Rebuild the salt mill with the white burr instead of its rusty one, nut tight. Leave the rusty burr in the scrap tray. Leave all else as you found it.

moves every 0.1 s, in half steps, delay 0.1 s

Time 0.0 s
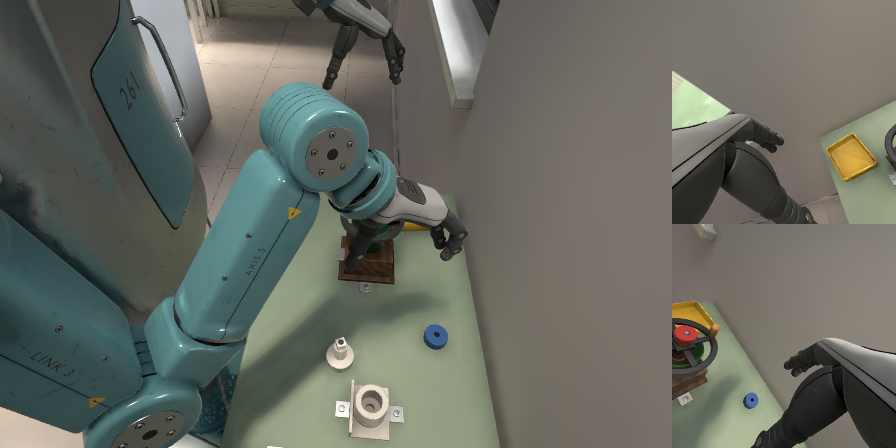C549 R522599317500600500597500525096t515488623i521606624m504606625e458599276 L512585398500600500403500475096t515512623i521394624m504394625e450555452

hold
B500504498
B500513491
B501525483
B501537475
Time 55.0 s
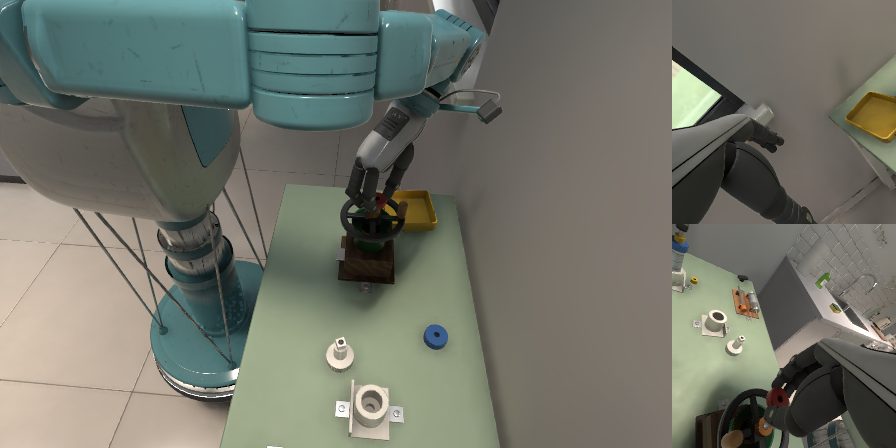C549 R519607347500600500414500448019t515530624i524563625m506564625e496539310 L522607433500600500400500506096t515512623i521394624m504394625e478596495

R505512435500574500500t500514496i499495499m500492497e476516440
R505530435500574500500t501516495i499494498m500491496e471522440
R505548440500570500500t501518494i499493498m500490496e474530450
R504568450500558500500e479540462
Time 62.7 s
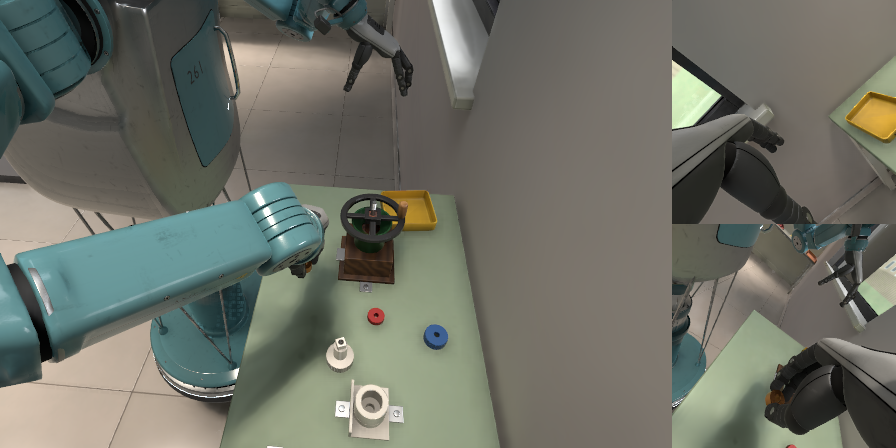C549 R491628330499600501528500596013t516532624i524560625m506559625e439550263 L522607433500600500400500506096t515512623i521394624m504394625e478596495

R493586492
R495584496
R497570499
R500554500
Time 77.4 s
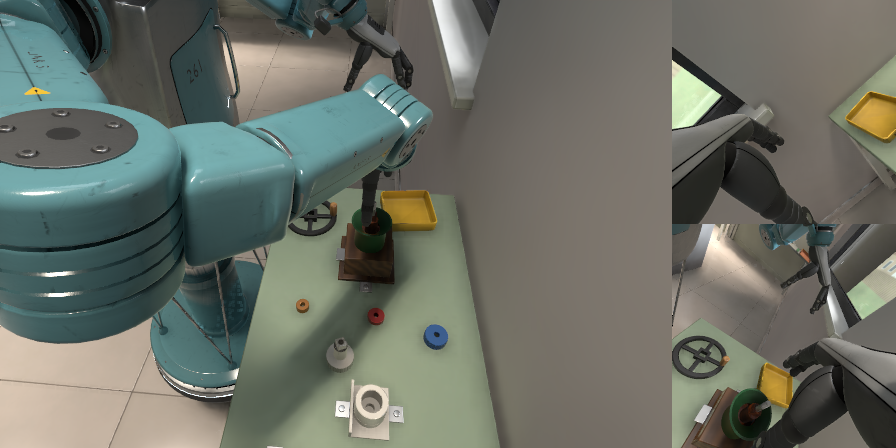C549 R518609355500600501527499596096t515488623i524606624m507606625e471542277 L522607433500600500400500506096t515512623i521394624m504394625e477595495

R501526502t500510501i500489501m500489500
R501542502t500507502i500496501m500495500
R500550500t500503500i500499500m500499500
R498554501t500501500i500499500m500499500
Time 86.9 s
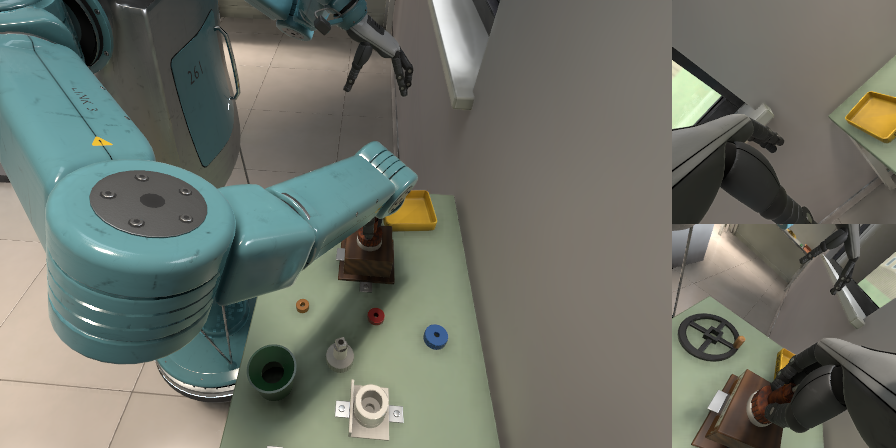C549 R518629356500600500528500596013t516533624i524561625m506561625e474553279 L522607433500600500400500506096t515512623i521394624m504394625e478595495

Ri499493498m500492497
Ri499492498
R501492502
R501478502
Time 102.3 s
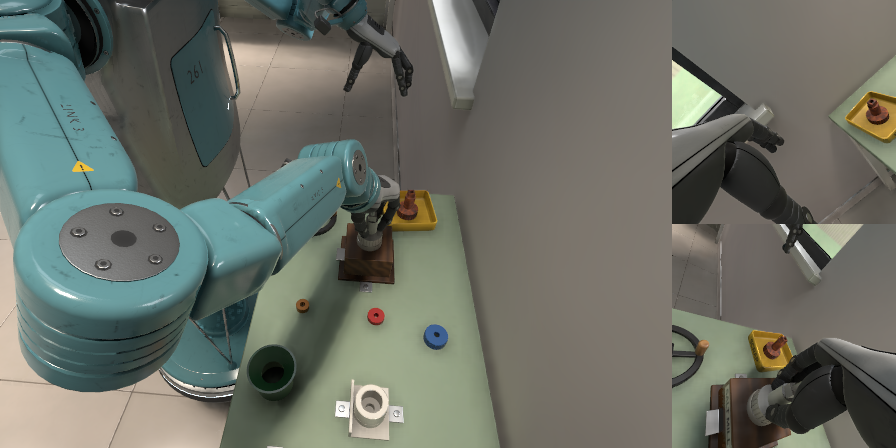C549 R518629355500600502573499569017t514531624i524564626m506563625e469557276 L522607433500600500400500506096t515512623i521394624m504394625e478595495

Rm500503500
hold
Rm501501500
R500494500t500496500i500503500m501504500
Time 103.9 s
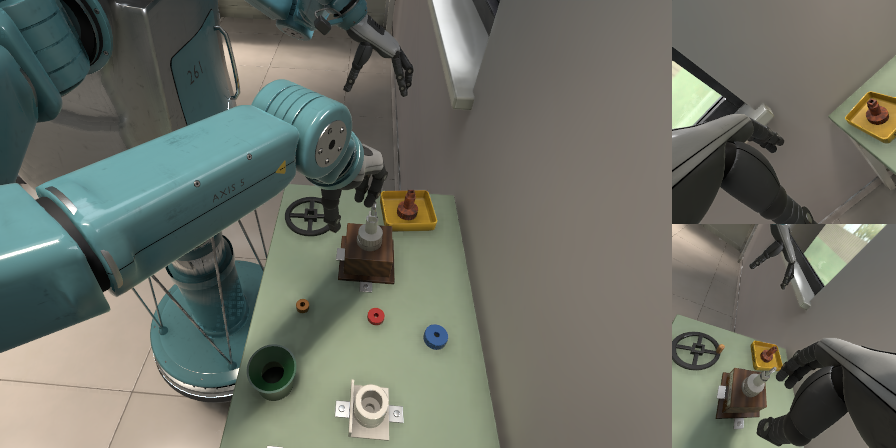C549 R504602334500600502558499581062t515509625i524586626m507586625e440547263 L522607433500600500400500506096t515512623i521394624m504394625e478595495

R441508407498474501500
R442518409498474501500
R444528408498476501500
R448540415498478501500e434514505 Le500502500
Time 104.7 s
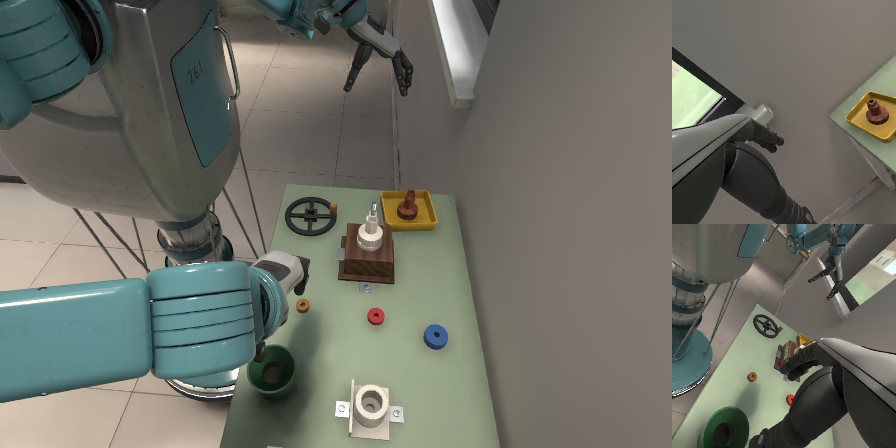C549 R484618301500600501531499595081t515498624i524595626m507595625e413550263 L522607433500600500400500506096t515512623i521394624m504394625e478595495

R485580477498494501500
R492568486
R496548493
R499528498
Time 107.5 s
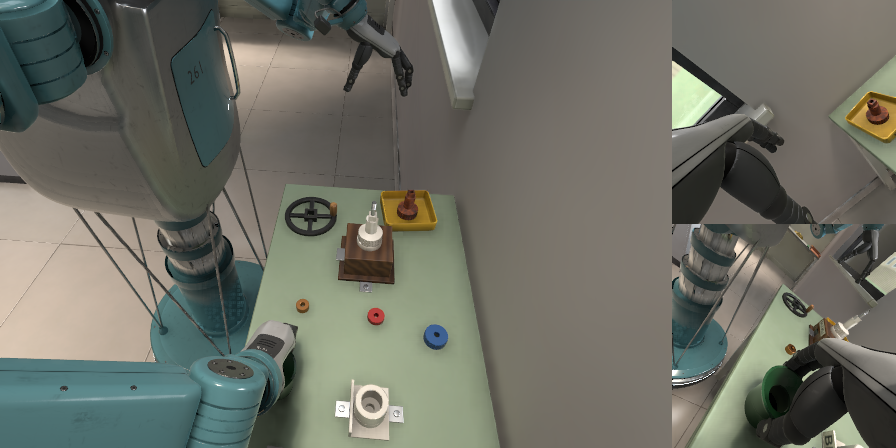C549 R482644298500600500528500596051t515513625i524580625m507578625e425551262 L522607433500600500400500506096t515512623i521394624m504394625e478595495

R500488500t501518497i499492499m499491497
R500472500m500491498
R501446502t501518497i499490499m500488497
R502422503
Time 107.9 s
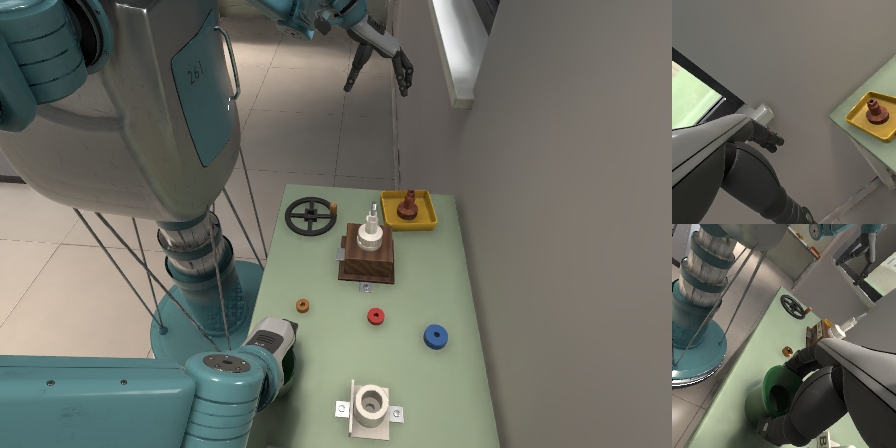C549 R482638298500600500528500596047t516516624i524578625m506577625e421551262 L522607433500600500400500506096t515512623i521394624m504394625e478595495

R505404509
R508396514
R513394520
R521398529
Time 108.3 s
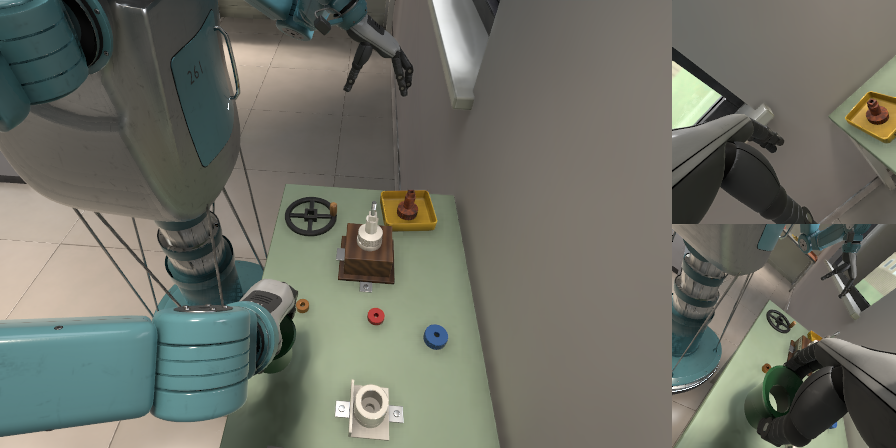C549 R483617301500600500528500596047t516515624i524578625m506577625e413549263 L522607433500600500400500506096t515512623i521394624m504394625e478595495

R528406542
R536416556
R542432568
R548448578t500518497
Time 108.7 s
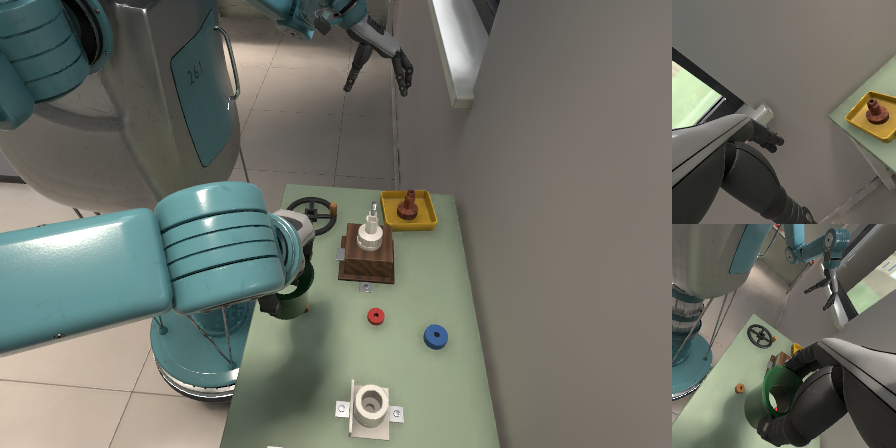C549 R490599312499600500528500596047t516515624i524578625m506577625e421548262 L522607433500600500400500506096t515512623i521394624m504394625e478595495

R555466586
R557480590
R558492591e603486516
R558498591e603480525
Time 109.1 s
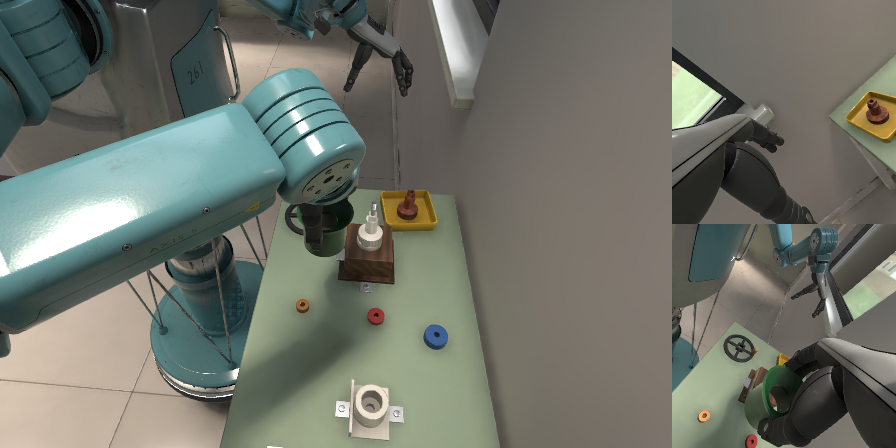C549 R502594331499600500528500596047t515515624i524578625m506577625e442545264 L522607433500600500400500506096t515512623i521394624m504394625e478595495

R556500592e605482536
R555502591e599488541
R550508582e585494542
R542516568e571498541
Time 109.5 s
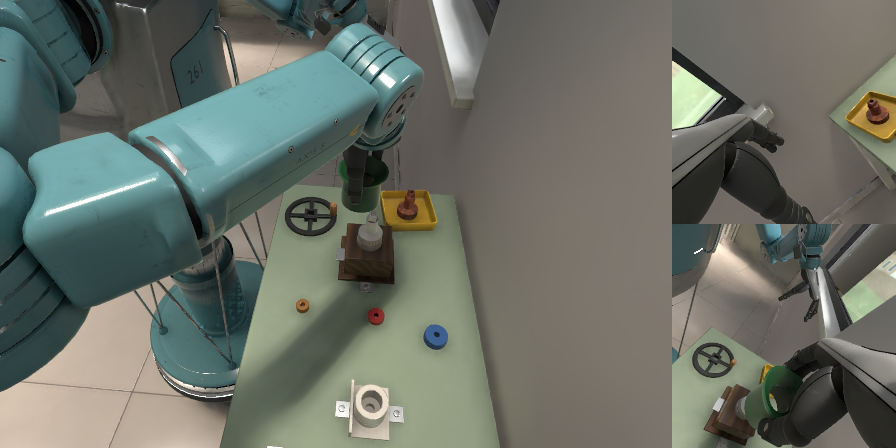C549 R514595350499600500528500596047t515515624i524578625m506577625e463542272 L522607433500600500400500506096t515512623i521394624m504394625e478595495

R528536542e546510529
R515554519501500497500e521518513
R506566506e511524508
R501570502e507526505
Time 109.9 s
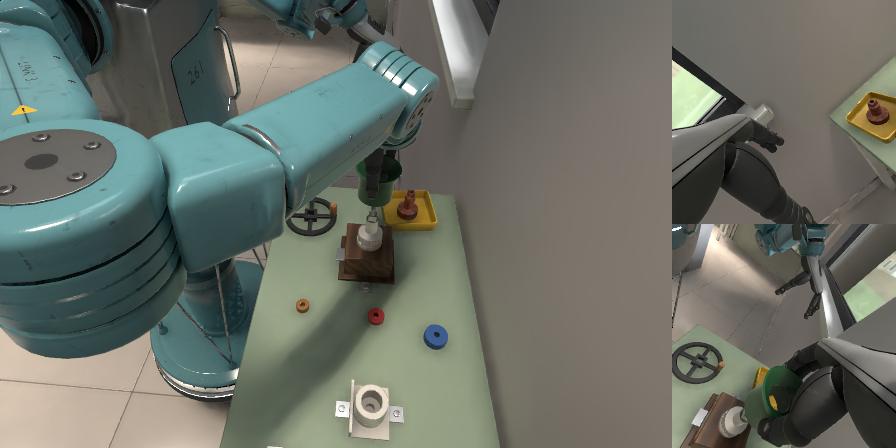C549 R518605356500600500528500596047t515515624i524578625m506577625e470546276 L522607433500600500400500506096t515512623i521394624m504394625e478595495

R500570500
R499566498
R499552498
R500534500
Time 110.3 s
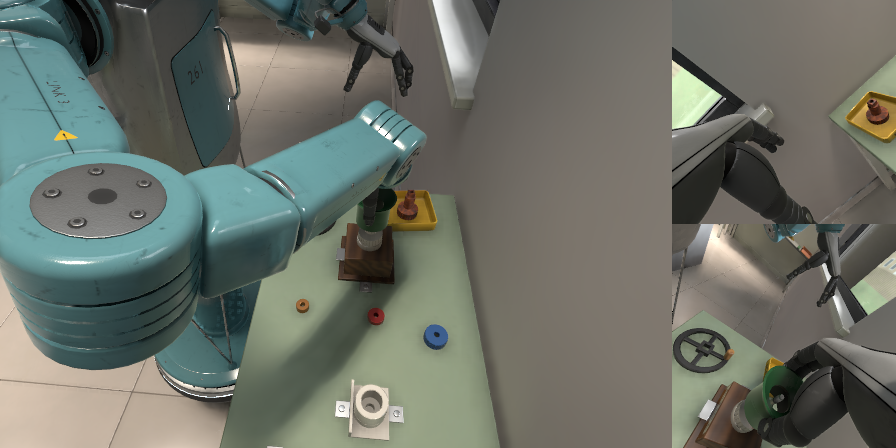C549 R518619356500600500528500596047t515515624i524578625m506577625e471551277 L522607433500600500400500506096t515512623i521394624m504394625e478595495

R500518500
hold
hold
hold
R500506500
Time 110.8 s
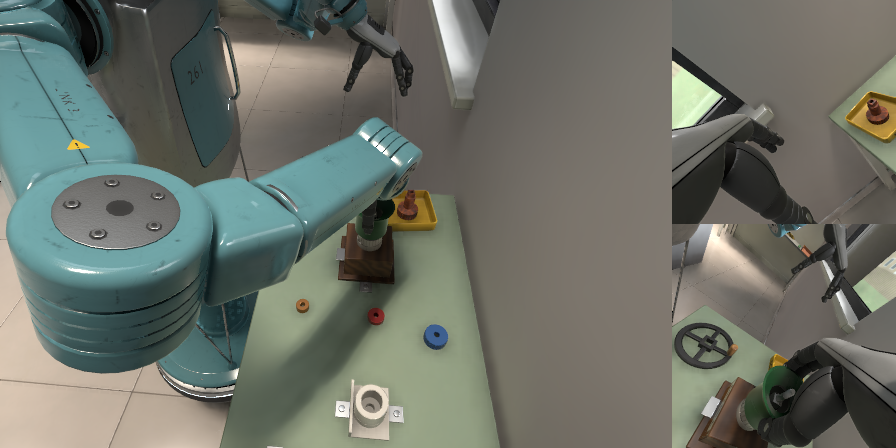C549 R518621356500600500528500596047t515515624i524578625m506577625e472553278 L522607433500600500400500506096t515512623i521394624m504394625e478595495

R501514502
R499524503
R498528501
R500528500
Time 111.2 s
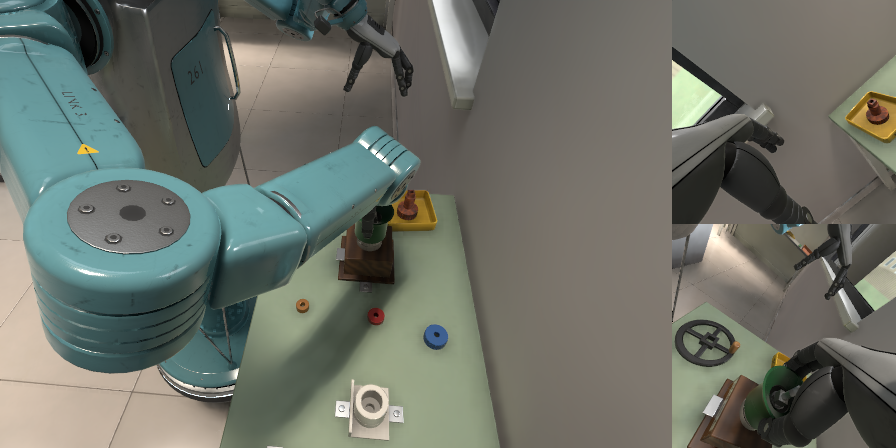C549 R518626356500600500528500596047t515515624i524578625m506577625e472555278 L522607433500600500400500506096t515512623i521394624m504394625e478595495

R500522500
R500518500
R500514500t499518497m501489497
R500508500
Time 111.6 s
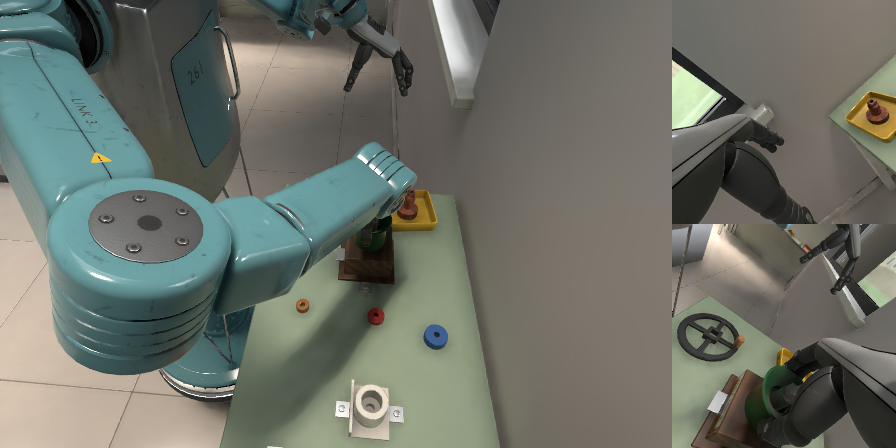C549 R518630356500600500528500596047t515515624i524578625m506577625e473557279 L522607433500600500400500506096t515512623i521394624m504394625e478595495

hold
hold
Rt501509499i499496500m500494499
Rt501500500i499500500m499500500
Rt500499500i500501500m500501500
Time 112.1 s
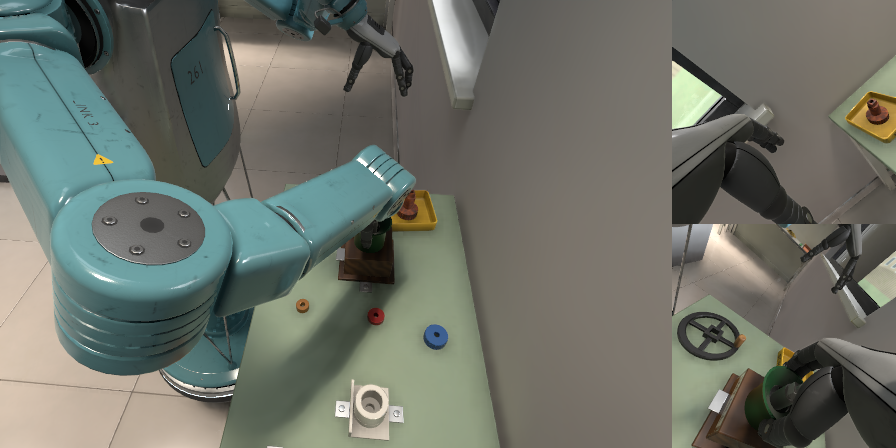C549 R518630356500600500528500596048t514514624i524578625m507577625e473557279 L522607433500600500400500506096t515512623i521394624m504394625e478595495

R500502500t500499500i500502500m500502500
Rt500499500i500502500m501502500
Rt500498500i500503500m500503500
Rt500491500i500508500m500509500
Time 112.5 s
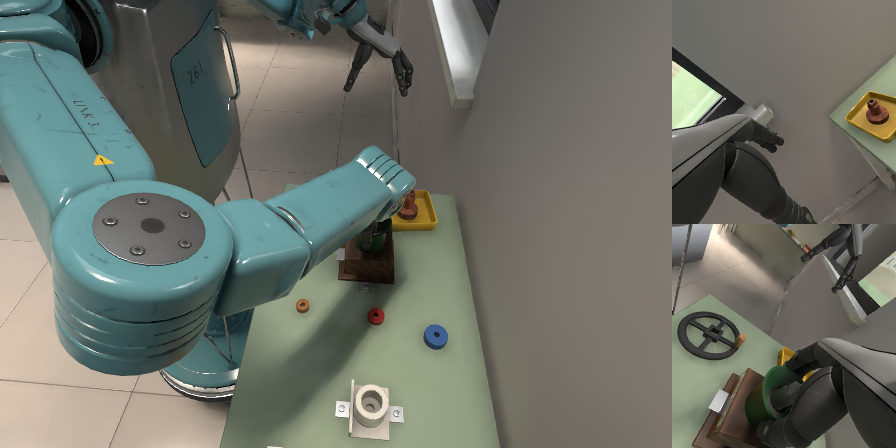C549 R518631356500600500528500596053t514512624i524580625m507580625e473557279 L522607433500600500400500506096t515512623i521394624m504394625e478595495

Rt501484500i500513500m500514500
Rt501487500i500513500m500513500
Rt501493500i500508500
hold
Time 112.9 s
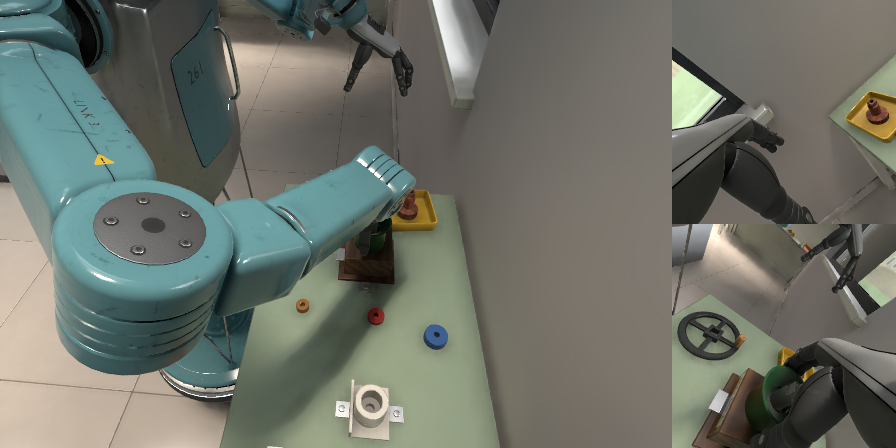C549 R518631356500600500528500596081t515498624i524594625m507594625e473557279 L522607433500600500400500506096t515512623i521394624m504394625e478595495

hold
R500494500
R500482500e503486501
R500462500
R500442500
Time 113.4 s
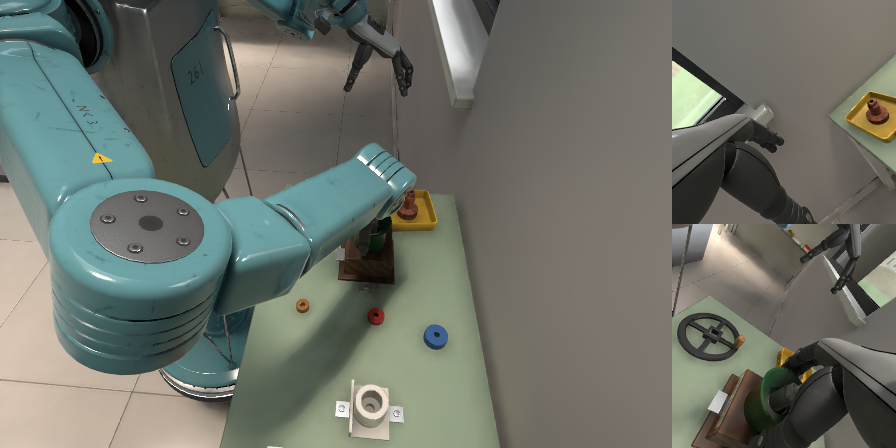C549 R518628356500600500528500596082t515498624i524595625m507595625e473554279 L522607433500600500400500506096t515512623i521394624m504394625e478595495

R500426500
R500416500
R497418502
R490422510500502500500e496462497
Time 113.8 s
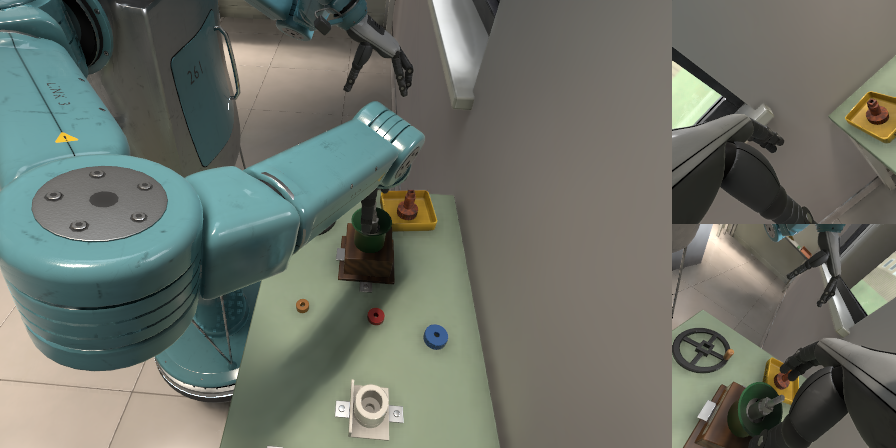C549 R518612356500600500528500596082t515498624i524595625m507595625e470548277 L522607433500600500400500506096t515512623i521394624m504394625e478595495

R472440527501506502500t500496500i500505500m500505500
R448466550501512502500t500492500i500509500m500510500
R431492566500518500500
R425506571500520500500
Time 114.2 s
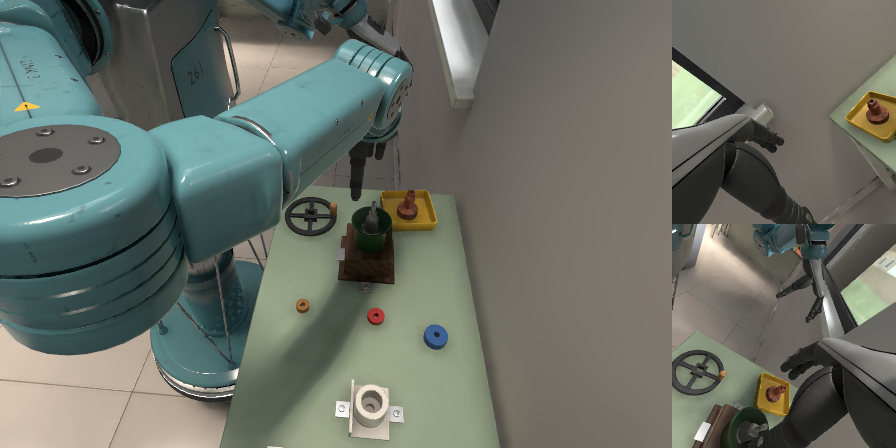C549 R510601363500600500534500594095t515492624i524602625m507601625e472543277 L522607433500600500400500506096t515512623i521394624m504394625e478595495

R430526567500518500500t500499500i500501500
R436548558501516502500t500499500
R449564549501514502500
R463572537501510502500
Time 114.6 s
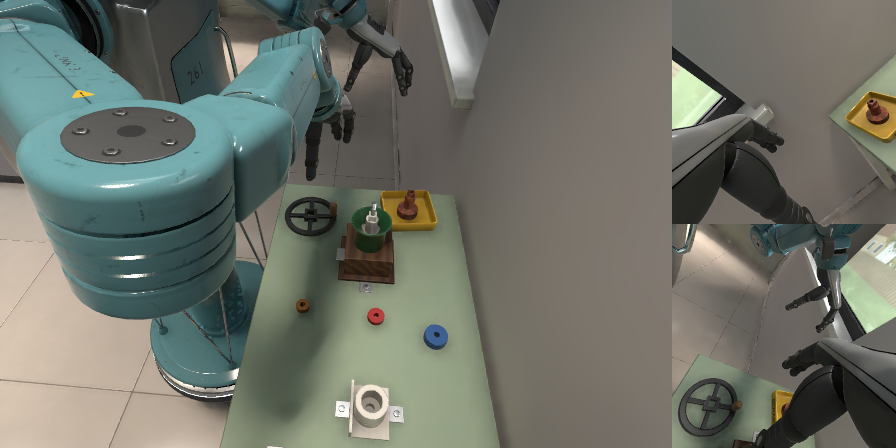C549 R496609377500600500545500589096t515490624i524604625m507605625e480549285 L522607433500600500400500506096t515512623i521394624m504394625e478595495

R475578525502506499500
R482582517502504499500
R487582510e498560517
R494580506500502500500e495552516
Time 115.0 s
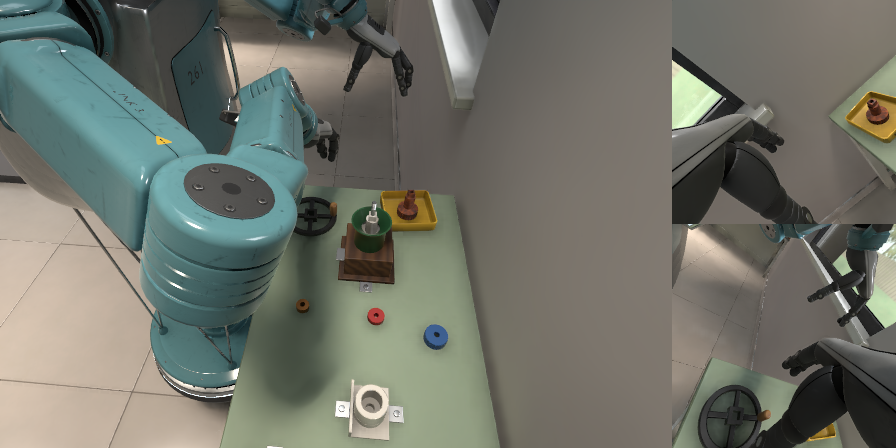C549 R490625382500600501549500587096t515489624i524604625m507605625e482563289 L522607433500600500400500506096t515512623i521394624m504394625e478595495

R497566504
R498546501
R499526498
hold
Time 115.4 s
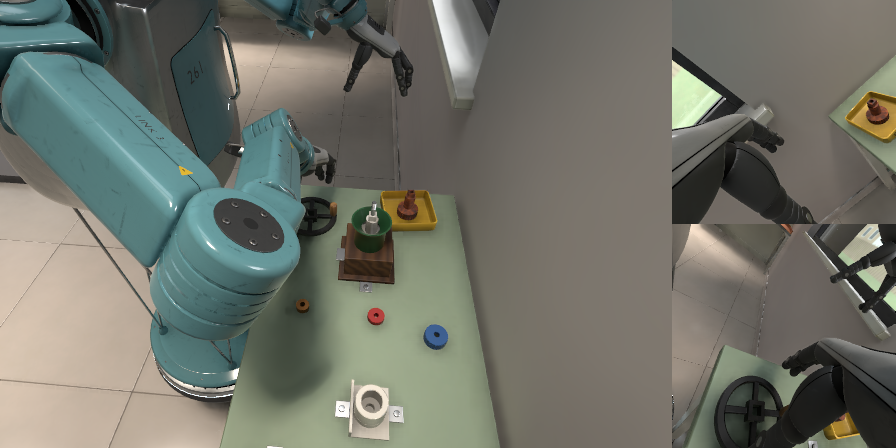C549 R490638383500600500550500587096t515489624i524604625m507605625e480570291 L522607433500600500400500506096t515512623i521394624m504394625e478595495

R500502500
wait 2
Ri499500500m499499500
Ri497500500m499485500
Rt500499500i494501500m498460487
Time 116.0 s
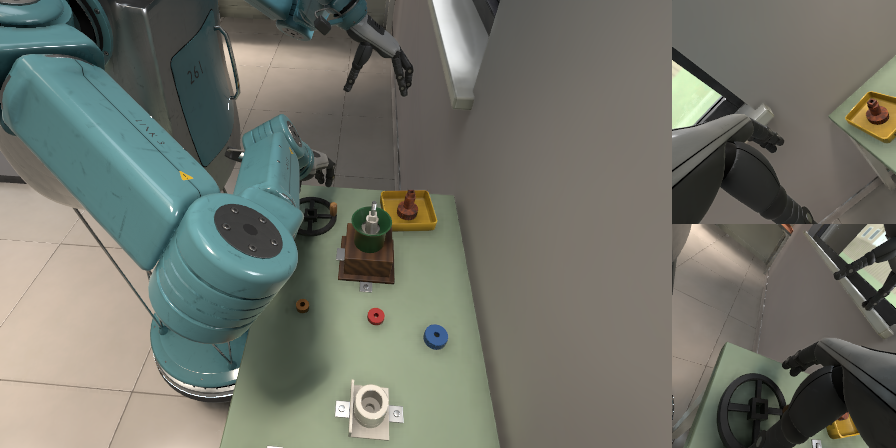C549 R490638383500600500550500587096t515489624i523604625m506601625e480571291 L522607433500600500400500506096t515512623i521394624m504394625e478595495

Rt500498500i493501499m499445464
Ri494501499m501456452
Rm501478462
hold
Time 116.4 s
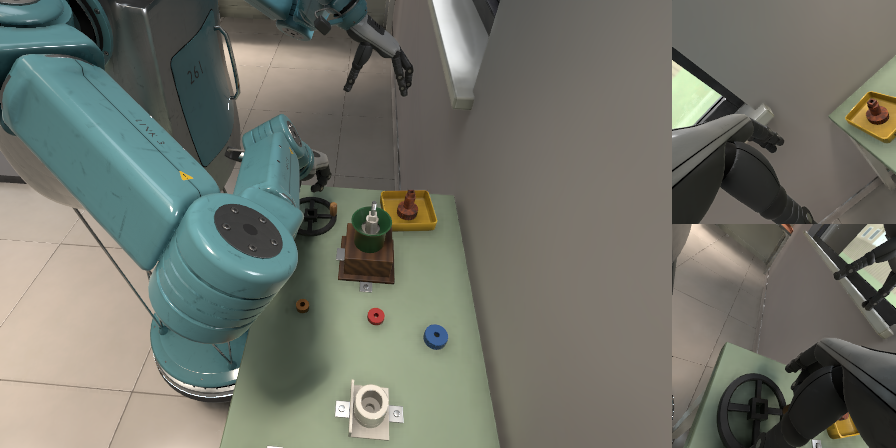C549 R490638383500600500550500587071t515488623i516603625m506545580e480571291 L522607433500600500400500506096t515512623i521394624m504394625e478595495

Rm500499494
hold
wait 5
R501506502t500506502i500497501
R503514501500498500500t500513502i500492501
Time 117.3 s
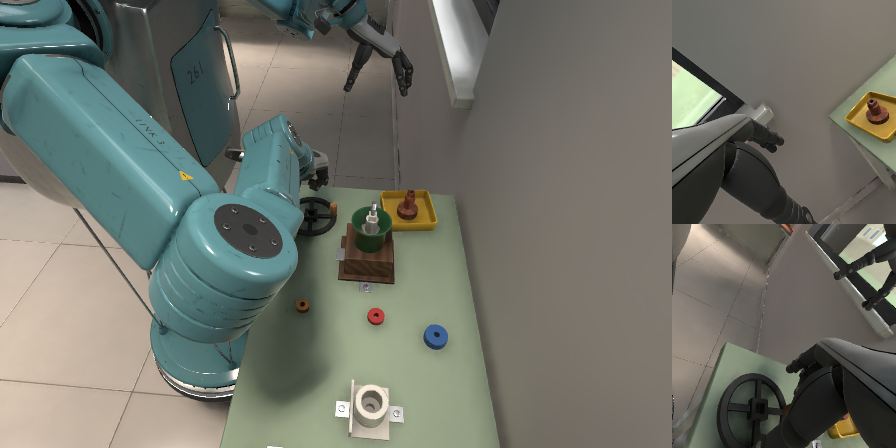C549 R490638383500600500550500587071t515488623i515603625m506544575e480571291 L522607433500600500400500506096t515512623i521394624m504394625e478595495

R503518501t500517502i500487501
R500520500t500513500i500489500
R500520500t500509499i500491499
R500520500t500509499i500490499
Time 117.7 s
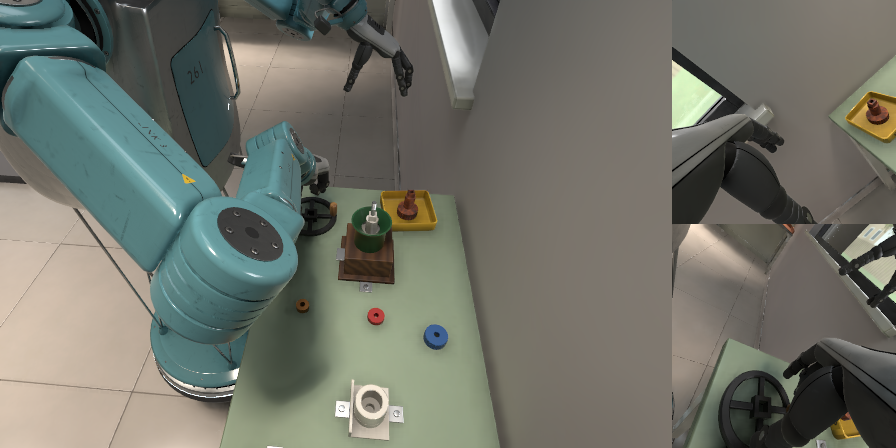C549 R490642383500600500549500587047t515505625i515590626m506544575e480573291 L522607433500600500400500506096t515512623i521394624m504394625e478595495

R500520500t500506500i500489500
R500520500t500506500i500494500
R500520500t500504500i500495500
R500520500t500506500i500495500
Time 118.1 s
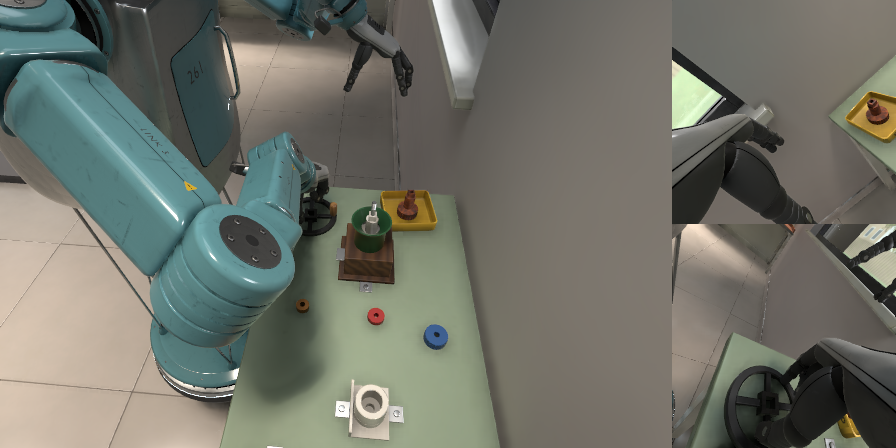C549 R490647383500600500549500587034t515512624i515579625m506544575e479576292 L522607433500600500400500506096t515512623i521394624m504394625e478595495

R500518500t500510500i500490500
R500516500t500511500i500489500
R500512500t500510500i500489500
Rt500509500i500495500
